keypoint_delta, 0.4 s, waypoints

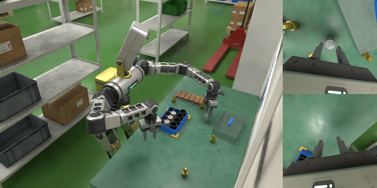R 53 917 916, 0 100 0, -94 0 -33, 44. L 452 977 1209, 0 100 0, 15 0 -99, 44. Base. Camera 1059, 1 57 82, 100 -1 0

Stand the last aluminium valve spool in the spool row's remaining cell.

R502500500498500499498500499 L500528500502500492498500508 B500500500
